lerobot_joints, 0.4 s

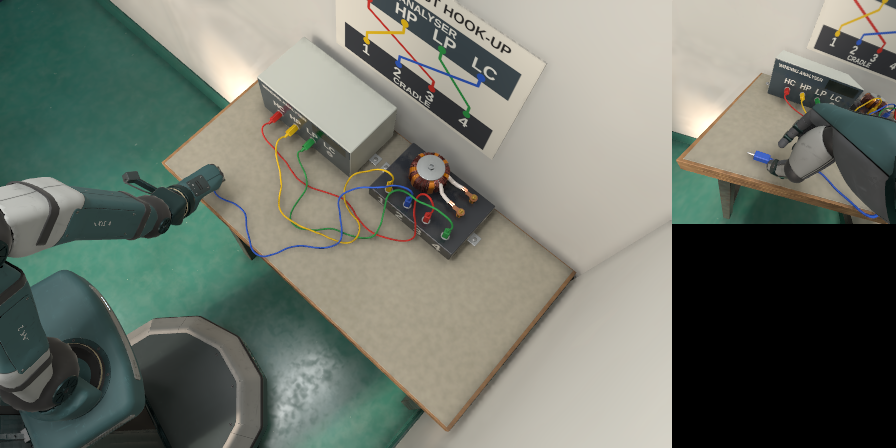R joints -29 17 142 -23 34, 437 245 54, 2 39 -92, 100 4 4, 13, tips 15 27 124, 15 66 125, 7 43 74. Torso joints 555. Camera 427 -319 1087, 18 30 -94, 84 -54 -2
{"j1.pos": -29.0, "j2.pos": 16.5, "j3.pos": 141.7, "j4.pos": -22.8, "j5.pos": 33.8, "grip.pos": 13, "thumb_x.pos": 15.2, "thumb_y.pos": 27.2, "thumb_z.pos": 124.2, "index_x.pos": 15.5, "index_y.pos": 66.4, "index_z.pos": 125.3, "middle_x.pos": 6.7, "middle_y.pos": 43.2, "middle_z.pos": 74.1, "t1.pos": 555.0}

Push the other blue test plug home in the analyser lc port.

{"j1.pos": -30.0, "j2.pos": 23.4, "j3.pos": 138.3, "j4.pos": -25.8, "j5.pos": 31.5, "grip.pos": 13, "thumb_x.pos": 15.4, "thumb_y.pos": 27.1, "thumb_z.pos": 124.2, "index_x.pos": 15.4, "index_y.pos": 66.6, "index_z.pos": 125.3, "middle_x.pos": 6.6, "middle_y.pos": 43.1, "middle_z.pos": 74.1, "t1.pos": 555.0}
